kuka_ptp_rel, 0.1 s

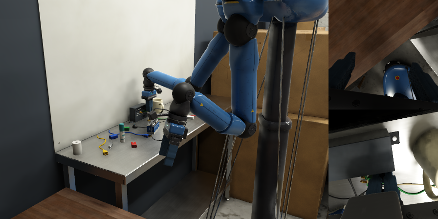R joints 32 26 75 0 -101 -6, 516 -486 59, 0 0 -100, -43 -90 0, 8. L joints 35 -13 140 0 -109 160, 323 385 152, 25 17 -95, 27 -96 -10, 94. Torso joints 802. Base. Camera 223 1350 606, 10 -95 -28, -99 -11 0

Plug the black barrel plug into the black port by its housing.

R: PTP_REL {A1 0.00, A2 0.52, A3 -0.95, A4 0.01, A5 0.39, A6 0.00}
R: GRIP(0.0)
L: PTP_REL {A1 -0.18, A2 0.04, A3 -0.03, A4 -0.09, A5 -0.02, A6 0.13}
